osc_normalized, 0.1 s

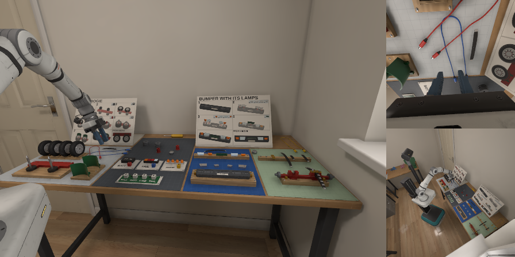R 330 578 84, 26 -16 -95, 55 84 1, 32. Base. Camera 366 -408 425, 42 85 -32, 89 -46 -4

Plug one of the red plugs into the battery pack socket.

[-0.019, -0.011, -0.004, -0.032, -0.008, -0.177, 0.42, 0.000, 0.000, 0.000]
